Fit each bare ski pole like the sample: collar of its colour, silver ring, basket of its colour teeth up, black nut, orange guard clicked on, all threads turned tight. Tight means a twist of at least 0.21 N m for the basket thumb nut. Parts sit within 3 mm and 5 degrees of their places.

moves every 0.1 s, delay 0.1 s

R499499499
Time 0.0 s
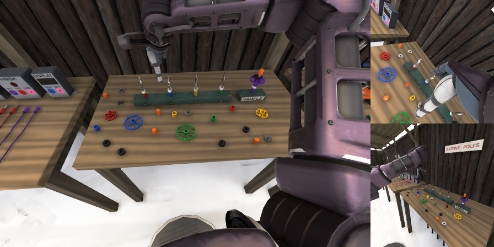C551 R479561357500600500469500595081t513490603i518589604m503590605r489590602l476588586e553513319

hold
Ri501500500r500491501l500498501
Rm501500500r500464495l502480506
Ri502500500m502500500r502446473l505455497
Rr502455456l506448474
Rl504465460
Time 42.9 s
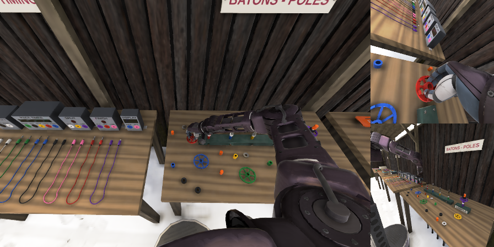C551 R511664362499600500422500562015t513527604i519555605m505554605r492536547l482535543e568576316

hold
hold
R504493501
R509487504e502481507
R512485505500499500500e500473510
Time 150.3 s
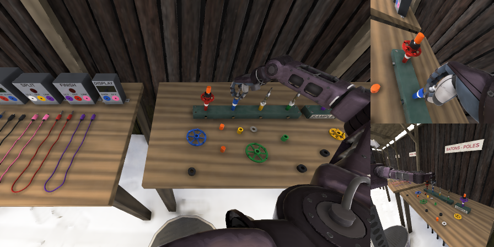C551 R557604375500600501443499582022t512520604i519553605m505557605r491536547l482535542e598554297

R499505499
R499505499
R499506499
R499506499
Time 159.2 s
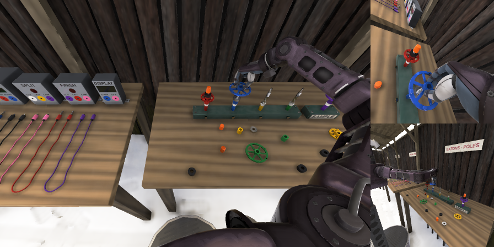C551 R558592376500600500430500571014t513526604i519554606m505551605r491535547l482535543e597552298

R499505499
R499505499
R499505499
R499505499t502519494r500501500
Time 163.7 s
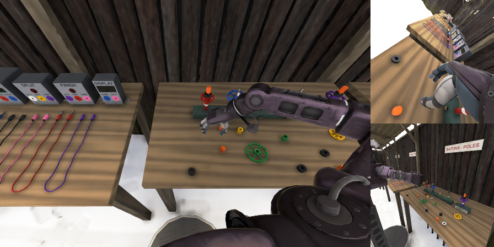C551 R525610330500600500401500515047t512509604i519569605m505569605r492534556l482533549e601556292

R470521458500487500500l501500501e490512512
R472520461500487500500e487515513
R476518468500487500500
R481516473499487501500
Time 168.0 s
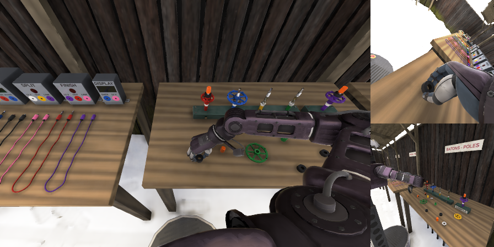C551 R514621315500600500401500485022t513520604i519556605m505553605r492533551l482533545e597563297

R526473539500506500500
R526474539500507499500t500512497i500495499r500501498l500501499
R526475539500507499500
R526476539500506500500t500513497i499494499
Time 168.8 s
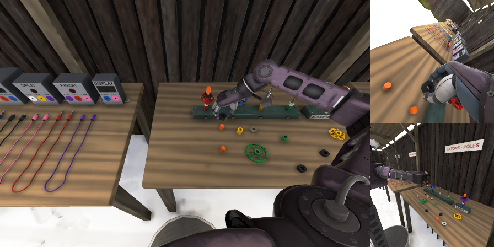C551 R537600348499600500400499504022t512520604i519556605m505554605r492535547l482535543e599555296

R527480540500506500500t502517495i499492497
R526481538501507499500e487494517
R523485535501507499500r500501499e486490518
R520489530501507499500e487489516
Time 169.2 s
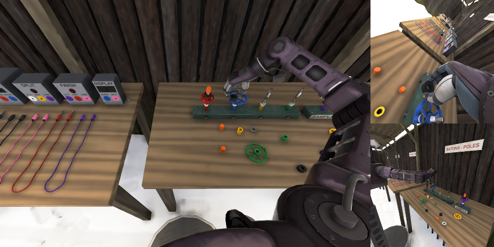C551 R549592364499600500401499513022t512521604i519556605m505554605r491535547l482535543e594554302

R516493525500507499500e488491512
R512499518500507499500
R508503511501506499500
R504504505501504499500t501514497i499493498m500493497
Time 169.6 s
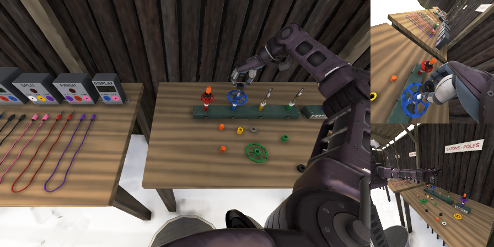C551 R556589375499600500403499523021t512521604i519556605m505554605r491536547l482535542e589550307

Rt501511498i500494499m500494498
hold
hold
hold
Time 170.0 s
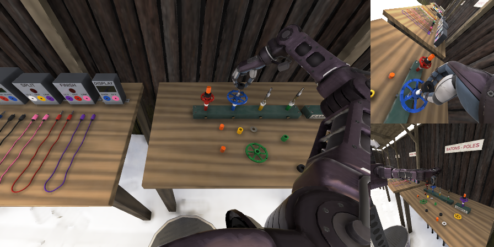C551 R558590376500600500404500526022t512520604i520556605m505554605r491536547l482535542e589551308

hold
R499498498
hold
hold
hold
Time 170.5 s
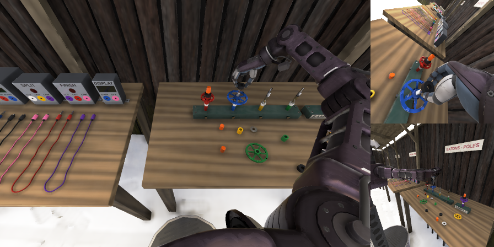C551 R558590376500600500404500526022t512520604i520556605m505554605r491536547l482535542e589551307

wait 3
R499500499
R499503500
R499505500t502512497i498495498m500494497
R499505499
R500505499
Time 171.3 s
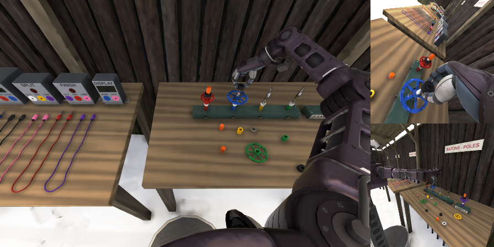C551 R558591377500600500404500526022t512520604i520556605m505554605r491536547l482535542e589551308

R500505499
R499505499
R499505499
R499505499
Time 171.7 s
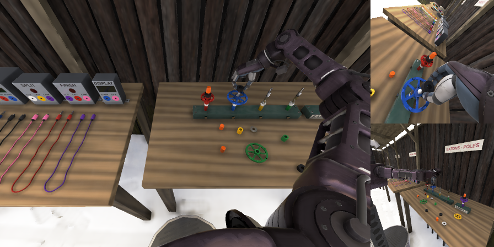C551 R558593377500600500404500526022t513520604i519556605m505554605r491536547l482535542e589552308

R499505499
R499505499
R499506498
R499506498
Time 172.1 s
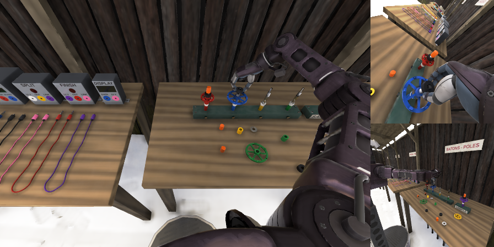C551 R558596377500600500404500526022t513520604i519556605m505554605r491536547l482535542e589553308

R500505499
R499499499t501514497i500493499m500493498
Rt501515496
hold
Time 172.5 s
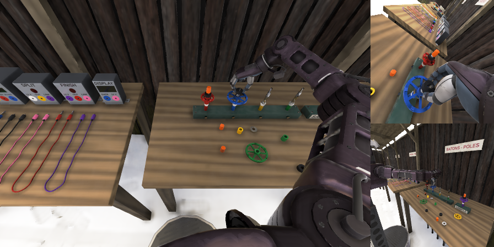C551 R558597377500600500404500526022t513520604i519556605m505553605r491536547l482535542e589553308

Ri499493498m499493497
hold
hold
Rt501513497i499494498m500495498
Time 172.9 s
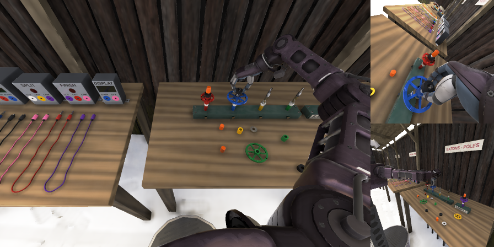C551 R557596376500600500404500526021t512520604i520556605m505553605r491536547l482535542e589553307

R500498499t501512497
R500497500
R499499500
R499503499
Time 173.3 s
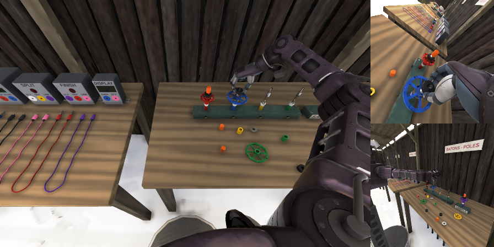C551 R558596377500600500404500526022t512520604i520556605m505553605r491536547l482535542e589553308

R499505499
R499506499
R499499499t502513497m500494498
Rt502514497
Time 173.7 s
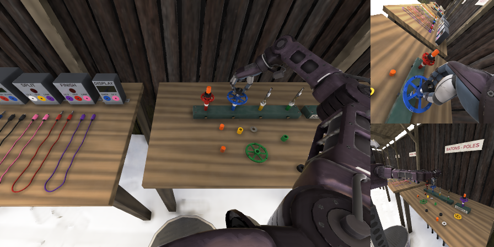C551 R558597377500600501404500526021t512520604i520556605m505553605r491536547l482535542e589554308

hold
Ri499493498
hold
hold
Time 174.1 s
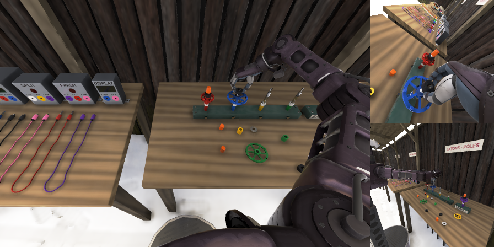C551 R557597377500600500404500526021t512521604i520556605m505553605r491536547l482535542e589554308

Rt502511497i499494499m500495498
R499499499
R499498498
R499500498
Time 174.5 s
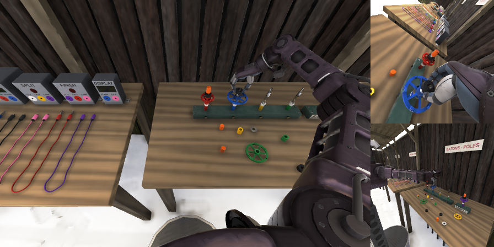C551 R557597377500600500404500526022t513520604i520556605m506553605r491536547l482535542e589554308

R499502499
R499504499
R499506499t501514497i499493498m500494498
R499500499t501516497i499493498
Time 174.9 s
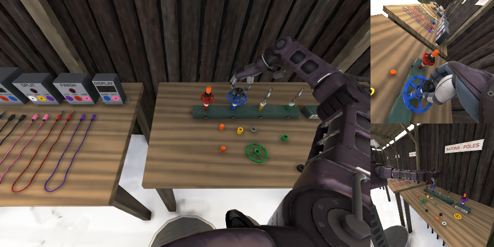C551 R557597377500600501404500526022t513520604i520555605m506553605r491536547l482535542e589554308

Rt502518496i499492498m499493498
R499500500m499493497
hold
hold
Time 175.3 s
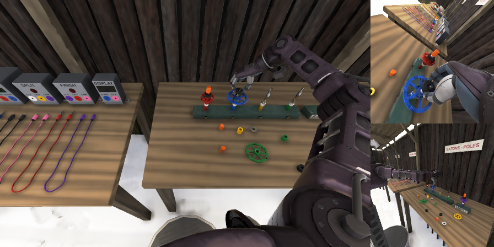C551 R557597377500600500404500526021t512521604i520556605m505553605r491536547l482535542e589554308

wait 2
R499500499
R499498499
R499499499
R499502499t502514496i499493498m500494498
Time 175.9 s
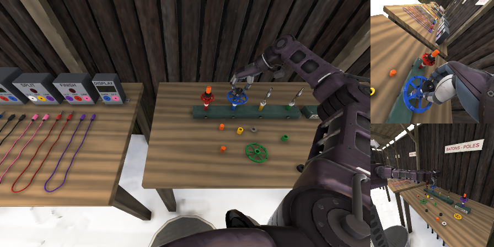C551 R557596377500600500404500526021t512521604i520556605m505553605r491536547l482535542e589554308

R500505498t502511497i499494498m500496498
R500507498t502512497i499493498m500495498
R499499499t503515496i499492498m500494498
hold
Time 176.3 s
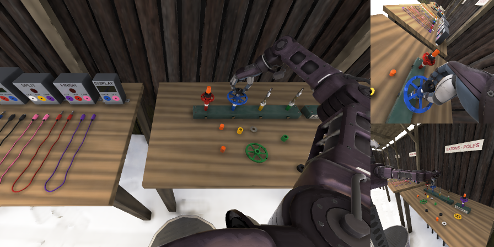C551 R558597377500600501404500526021t512521604i520556605m505553605r491536547l482535542e589554308

hold
hold
hold
hold
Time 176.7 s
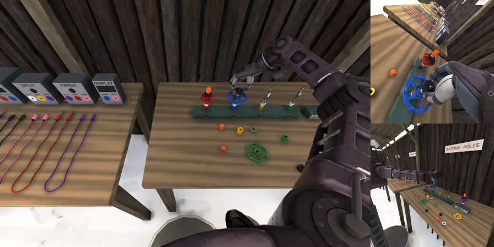C551 R557597377500600500404500526021t513521604i520556605m505553605r491536547l482535542e589554307

R500499499t502511497i499494498m500496498
R500497499
R500498500
R500501500t501512497
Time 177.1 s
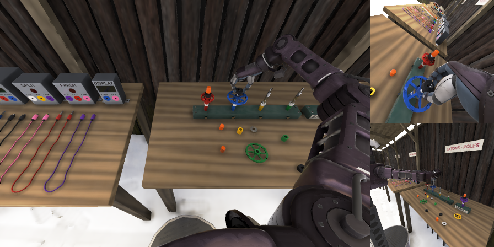C551 R558596377500600500404500526022t513520604i520556605m505553605r491536547l482535542e589554307

R499505499
R499506499
R499505499
R499505499
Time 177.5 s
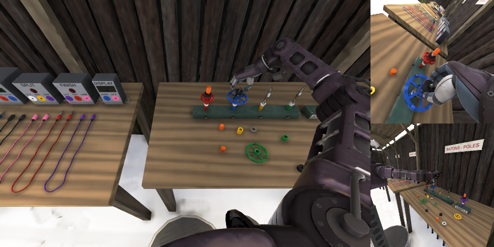C551 R558598377500600500404500526021t513521604i520556605m505553605r491536547l482535542e588554308

R499505499
R499506499
R499505498i499493498m500496499
R498504498t501513497
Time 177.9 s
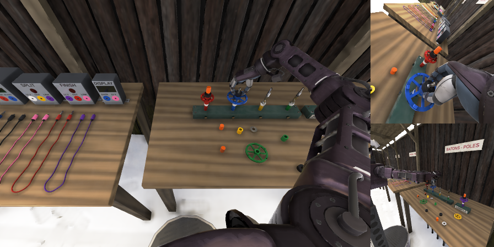C551 R558600377500600500404500526021t513520604i520555605m505552604r491536547l482535542e588555308

R499499499t502515496m500496499
hold
hold
hold
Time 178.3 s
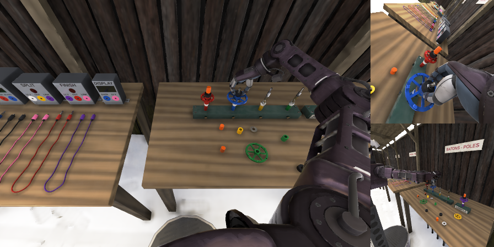C551 R558600377500600500404500526021t512520604i520555605m505552605r491536547l482535542e588555308

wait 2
R497500499t501508498i499496499m500498499
Rt500501500i500499500m500499500
R495500499t500498500i500502500m500502500
R493500500t500497500i500505500m500505500
R492500500t501491500i500512501m500516501r500500501l500500501
